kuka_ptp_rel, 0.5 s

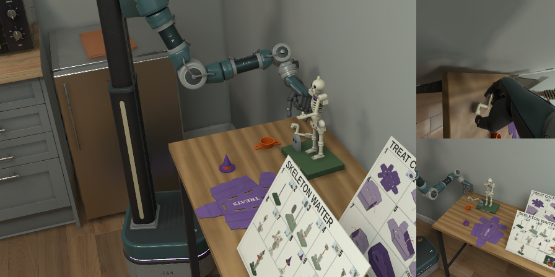R joints 20 8 -13 80 -29 -85 34, 555 -263 863, -25 -35 -90, 84 -54 -3, 29, tips 15 16 125, 15 78 125, 6 43 74, -10 40 66, -22 39 59. Torso joints 839. Base. Camera 355 -2112 1903, -6 86 -51, 100 2 -8

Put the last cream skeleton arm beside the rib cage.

PTP_REL {A1 -1.04, A2 3.14, A3 -2.91, A4 -2.04, A5 2.92, A6 2.28, A7 3.98}
GRIP(29.9)
